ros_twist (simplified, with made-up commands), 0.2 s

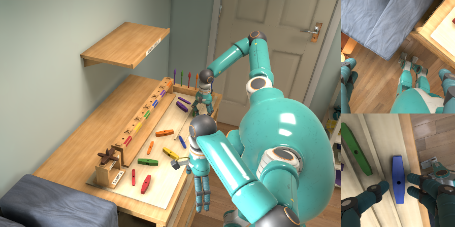R 282 -423 47, 0 0 -100, -90 43 0, 28, tips 0 -23 145, 12 22 147, -12 22 147. L 301 300 292, 0 0 -100, 34 -94 0, 126, tips 0 75 145, 12 -74 147, -12 -74 147. Base. Camera 334 991 1063, 6 -81 -59, -99 -11 4

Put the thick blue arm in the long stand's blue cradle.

right_twist: {linear: {x: -0.002, y: 0.001, z: -0.046}, angular: {x: 0.00, y: 0.00, z: 0.00}}
right_gripper: {position: 0.020}
right_thumb: {thumb_x: 0.000, thumb_y: 0.010, thumb_z: 0.000}
right_index: {index_x: 0.000, index_y: -0.009, index_z: 0.000}
right_middle: {middle_x: 0.000, middle_y: -0.009, middle_z: 0.000}
left_twist: {linear: {x: 0.000, y: 0.000, z: 0.000}, angular: {x: 0.00, y: 0.00, z: 0.00}}
left_gripper: {position: 0.126}
left_thumb: {thumb_x: 0.000, thumb_y: 0.000, thumb_z: 0.000}
left_index: {index_x: 0.000, index_y: 0.000, index_z: 0.000}
left_middle: {middle_x: 0.000, middle_y: 0.000, middle_z: 0.000}
cmd_vel: {linear: {x: 0.000, y: 0.000}, angular: {z: 0.00}}
